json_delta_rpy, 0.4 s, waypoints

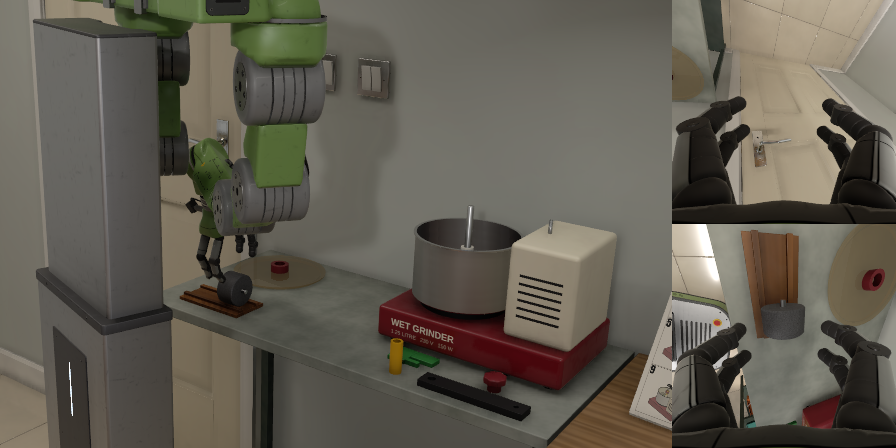R 301 318 114, 30 13 -94, 90 28 33, 83, tips 18 -50 147, 18 50 147, -18 50 147, -18 -50 147. L 258 671 384, 15 39 -91, -51 81 27, 85, tips 19 50 147, 18 -50 147, -18 -50 147, -18 50 147. Base. Camera -639 -1288 784, 58 76 -30, 80 -60 3

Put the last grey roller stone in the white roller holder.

{"right": {"position": {"x": 1.0, "y": 7.0, "z": -13.2}, "rotation": {"roll": 0.4, "pitch": 0.1, "yaw": 0.3}, "thumb": {"thumb_x": 0.0, "thumb_y": -0.2, "thumb_z": 0.0}, "index": {"index_x": 0.0, "index_y": -0.4, "index_z": -0.4}, "middle": {"middle_x": 0.0, "middle_y": 0.5, "middle_z": -0.1}, "ring": {"ring_x": 0.0, "ring_y": -0.3, "ring_z": 0.0}}, "left": {"position": {"x": 0.5, "y": -0.4, "z": -0.1}, "rotation": {"roll": -0.1, "pitch": 0.0, "yaw": -0.1}, "thumb": {"thumb_x": 0.0, "thumb_y": 0.4, "thumb_z": -0.1}, "index": {"index_x": 0.0, "index_y": -0.5, "index_z": 0.0}, "middle": {"middle_x": 0.0, "middle_y": 0.3, "middle_z": 0.0}, "ring": {"ring_x": 0.0, "ring_y": 0.4, "ring_z": -0.1}}, "base": {"forward": 0.1, "left": 0.1, "turn_left": 0.0}}
